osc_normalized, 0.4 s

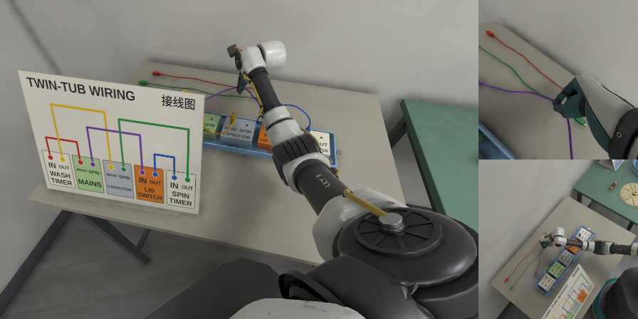R 656 -458 50, 16 26 -95, 86 -51 0, 0, tips 11 42 124, 17 49 125, 6 45 62, -10 43 56, -22 42 51. Base. Camera 84 -48 557, 48 -36 -80, -56 -83 3

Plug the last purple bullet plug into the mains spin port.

[-0.179, -0.145, -0.010, 0.000, 0.000, 0.000, 1.00, 0.000, 0.000, 0.000, 0.000, 0.000, 0.000, 0.000, 0.000, 0.000, 0.000, 0.000, 0.000, 0.000, 0.000, 0.000, 0.000, 0.000, 0.000]
